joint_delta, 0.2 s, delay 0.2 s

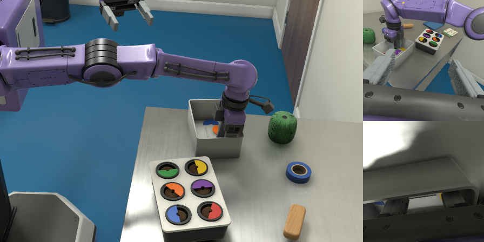R joints 102 -1 22 28 129 98 -25, 668 -181 19, -9 0 -100, 11 -99 0, 53. L joints 142 67 53 144 65 13 44, 408 27 256, 46 -85 -25, -87 -49 5, 94. Torso joints 679. Camera 496 -1205 869, 4 79 -61, 100 -1 5

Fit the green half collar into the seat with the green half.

R607555526717520286647500 L500500501501498501501500
